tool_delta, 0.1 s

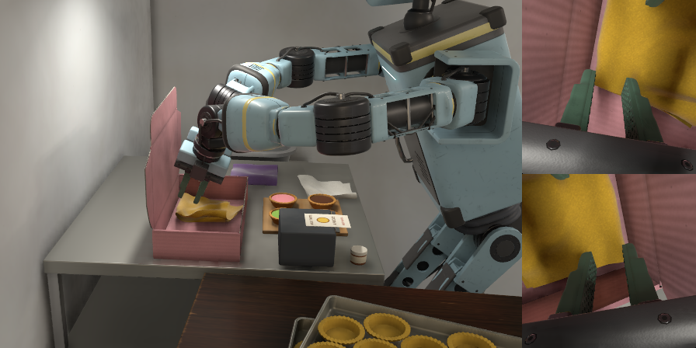R -144 519 1332, -36 93 -13, -93 -36 3, 27. L -147 518 1247, -34 91 24, 93 35 -4, 27. Base. Camera 580, 1 35 94, 100 -3 0

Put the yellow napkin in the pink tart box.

R504495470506501500503 L507506471495499498503
